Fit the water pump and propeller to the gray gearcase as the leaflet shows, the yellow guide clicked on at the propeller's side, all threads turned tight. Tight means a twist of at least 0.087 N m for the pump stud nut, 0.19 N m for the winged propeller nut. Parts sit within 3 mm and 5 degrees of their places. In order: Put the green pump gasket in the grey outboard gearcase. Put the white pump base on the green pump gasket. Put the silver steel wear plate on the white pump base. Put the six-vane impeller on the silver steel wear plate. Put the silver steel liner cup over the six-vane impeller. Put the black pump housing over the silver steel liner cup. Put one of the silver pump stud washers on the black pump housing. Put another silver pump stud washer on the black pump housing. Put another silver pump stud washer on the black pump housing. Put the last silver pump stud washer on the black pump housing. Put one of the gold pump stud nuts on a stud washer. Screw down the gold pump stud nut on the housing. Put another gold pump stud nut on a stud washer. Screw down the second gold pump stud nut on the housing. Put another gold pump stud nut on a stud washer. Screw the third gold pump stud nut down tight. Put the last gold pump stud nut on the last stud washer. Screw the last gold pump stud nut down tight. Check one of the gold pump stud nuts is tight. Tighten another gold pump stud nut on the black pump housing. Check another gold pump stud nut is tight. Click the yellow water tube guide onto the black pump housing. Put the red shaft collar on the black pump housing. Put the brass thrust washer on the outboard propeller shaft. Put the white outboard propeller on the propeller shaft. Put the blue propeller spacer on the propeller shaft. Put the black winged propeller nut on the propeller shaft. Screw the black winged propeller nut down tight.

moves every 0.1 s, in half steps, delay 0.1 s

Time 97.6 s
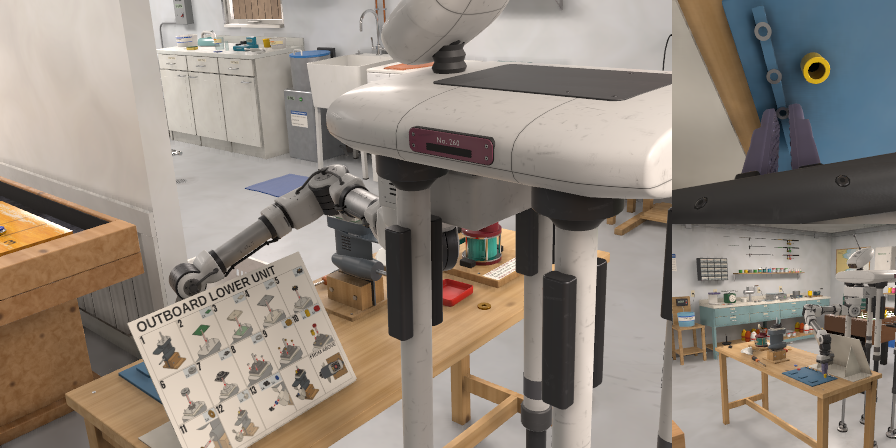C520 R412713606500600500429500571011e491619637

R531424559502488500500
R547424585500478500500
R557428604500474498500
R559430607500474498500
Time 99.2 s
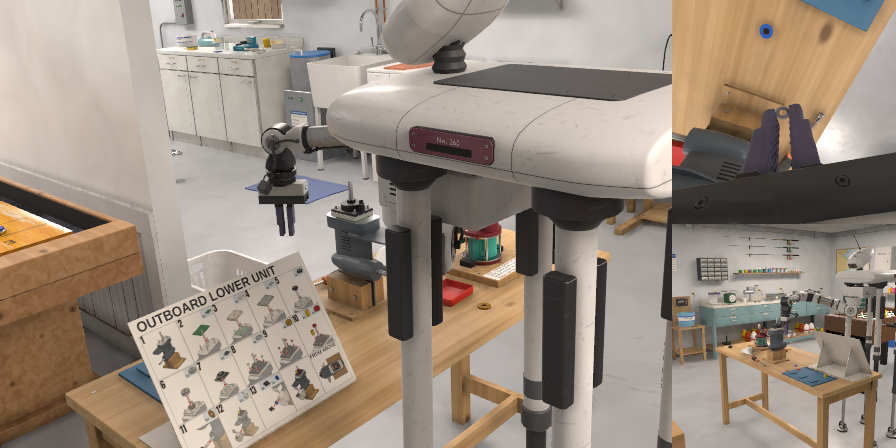C520 R461655678500600500401500517011e545595641

R588430580500476500500
R590430581500476498500
R590430581502474498500
R588440578502476498500
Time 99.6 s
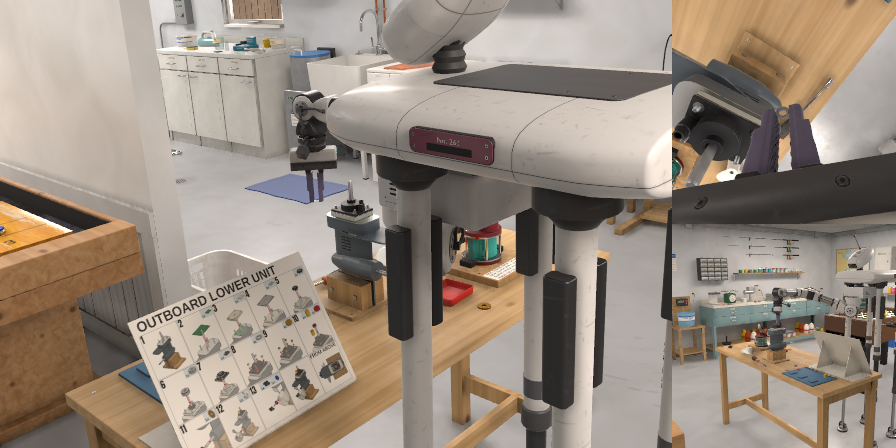C520 R479640694500600499400500499011e551592639

R574488564500480500500
R554540548500484500500
R529566528
R511558511
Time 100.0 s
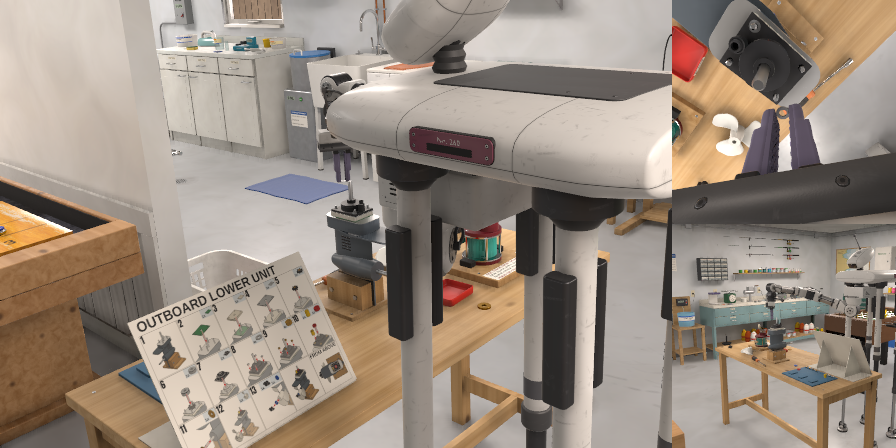C520 R494636708500600499401499484011e552593639

R500534500
hold
hold
hold
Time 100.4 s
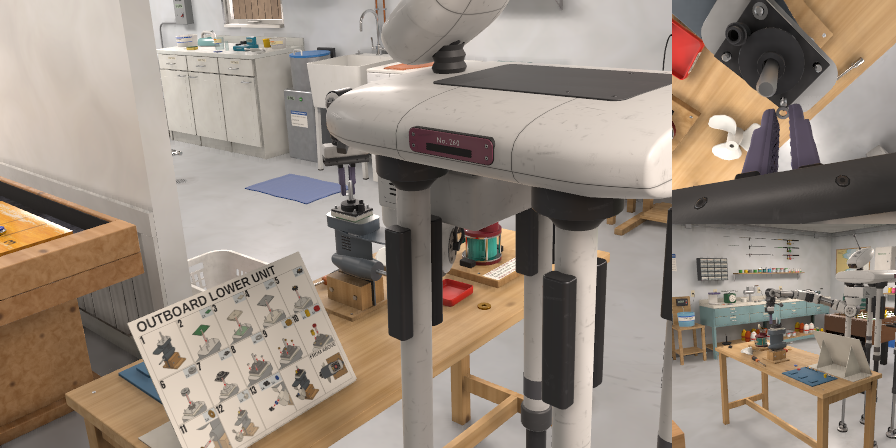C520 R496644709500600500401500483011e553597640

R498510500
R498520500
R498526500
R500522500
R500512500
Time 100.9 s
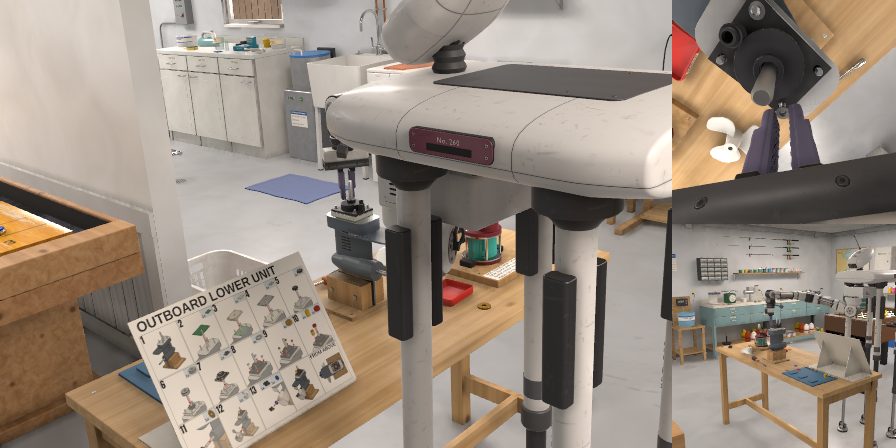C520 R495647709500600500401500483011e554598640

hold
hold
hold
R500506500
R500512500500500500506
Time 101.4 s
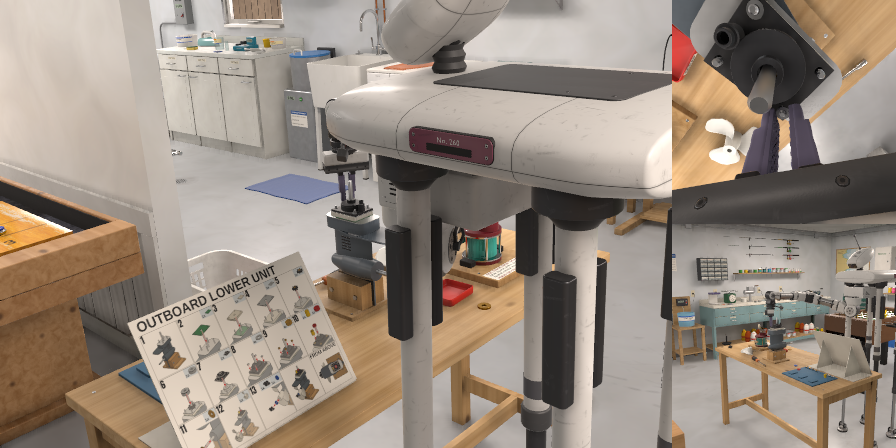C520 R496649709500600500401500483011e554599640

hold
R500504500
hold
hold
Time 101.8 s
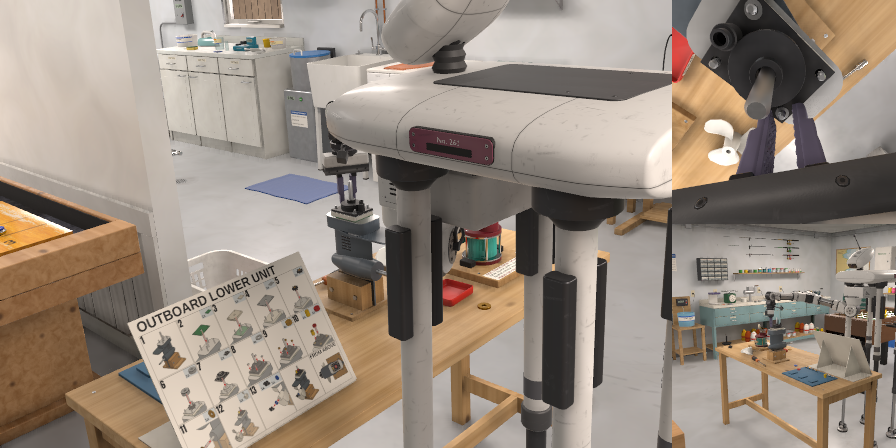C520 R495650709500600500401500483017e554600640

hold
R500482500
R498460500
R491438491500502500500
R483426480500506500500
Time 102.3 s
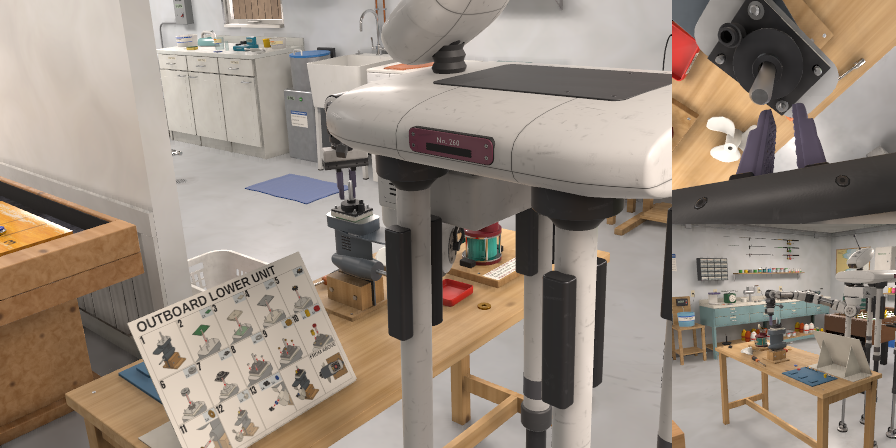C520 R495643709500600500401500484017e553596640

R470410464500512500500
R456402448500518500500
R437424427500522500500e488446482
R423464409500524500500e496458483
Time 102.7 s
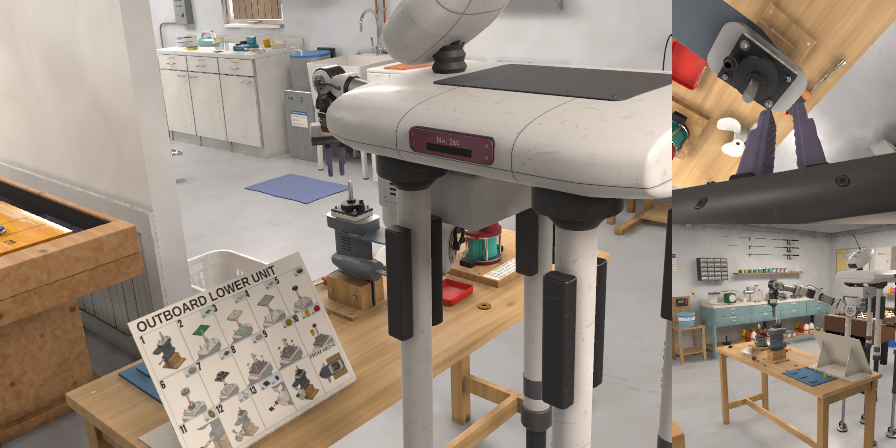C520 R488627701500600500400500493017e551589638

R418510402500526500500e499478490
R418542402498526502500e497510506
R422562407498526502500e494532515
R423572411498524502500
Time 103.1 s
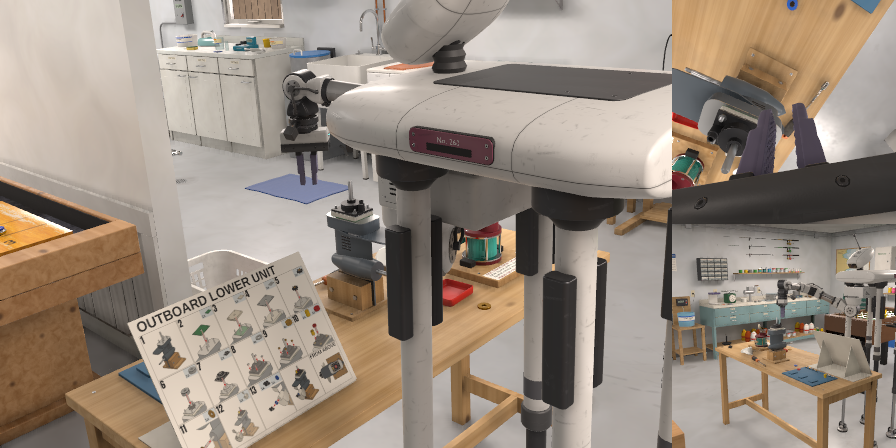C520 R472630681500600500401500511017e550584636

R425578413500522500500
R425578411500520500500
R427578414500520502500
R429578414498520502500
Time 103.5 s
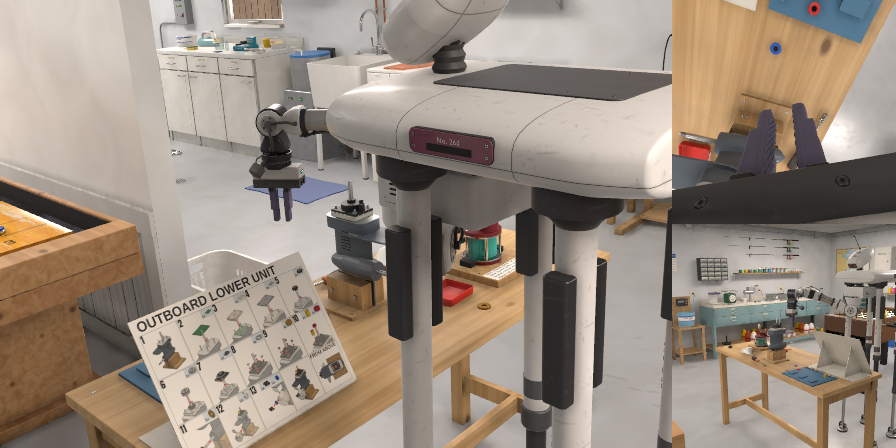C520 R457646662500600501404500527017e546589639

R429578414498520502500
R427578414500520500500
R427578414500520500500
R427578414500520500500
